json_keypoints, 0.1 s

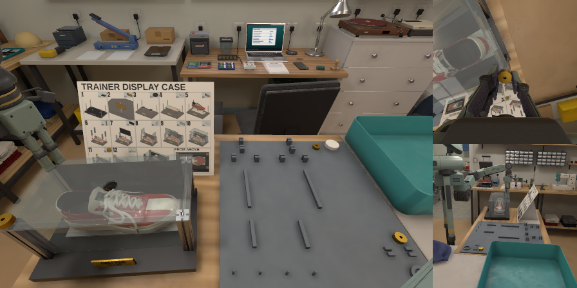R 718 148 191, 0 0 -100, 77 63 0, 24. Base. Head -29 41. Camera 230 -40 534, 66 -36 -66, -48 -88 0
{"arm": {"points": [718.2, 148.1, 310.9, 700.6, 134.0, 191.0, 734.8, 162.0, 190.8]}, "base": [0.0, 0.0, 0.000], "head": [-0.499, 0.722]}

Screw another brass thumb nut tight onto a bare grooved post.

{"arm": {"points": [719.0, 148.7, 312.0, 701.2, 143.8, 192.1, 735.9, 151.1, 191.9]}, "base": [-0.2, 0.1, 0.000]}
